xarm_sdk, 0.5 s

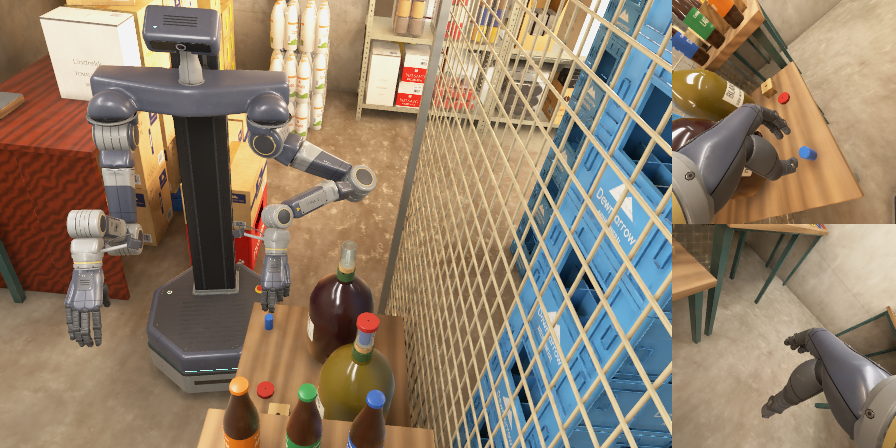R 531 -198 181, 0 0 -100, 100 0 0, 96, tips 15 -12 123, 21 106 124, 4 106 125, -13 107 122, -28 104 102. L 422 202 113, 0 0 -100, -100 8 0, 38, tips 15 -20 124, 24 -73 125, 7 -73 125, -10 -40 66, -21 -39 60. Base. Camera 1356 174 1111, -78 16 -61, 14 99 9
right.set_servo_cartesian([531.2, -198.0, 180.7, -179.9, 0.0, 90.0])
right.set_gripper_position(850)
right.move_thumb(14.9, -12.0, 123.1)
right.move_index(21.1, 105.6, 124.2)
right.move_middle(3.9, 106.3, 125.3)
right.move_ring(-12.6, 106.7, 121.6)
right.move_little(-28.2, 104.4, 102.2)
left.set_servo_cartesian([422.3, 201.8, 113.4, -179.9, 0.0, -94.6])
left.set_gripper_position(339)
left.move_thumb(14.8, -20.0, 124.4)
left.move_index(24.1, -73.2, 125.3)
left.move_middle(6.6, -73.4, 125.4)
left.move_ring(-9.8, -39.8, 65.9)
left.move_little(-21.5, -39.2, 59.7)
base.move(0.0, 0.0, 0.0)

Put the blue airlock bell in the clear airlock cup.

right.set_servo_cartesian([531.2, -197.9, 180.8, -179.9, 0.0, 90.0])
left.set_servo_cartesian([421.9, 201.3, 93.2, -179.9, 0.1, -94.5])
left.set_gripper_position(338)
left.move_thumb(14.7, -19.8, 124.3)
left.move_middle(6.6, -73.3, 125.5)
left.move_ring(-9.8, -39.9, 66.0)
left.move_little(-20.7, -39.0, 59.3)
base.move(0.0, -0.1, 0.0)
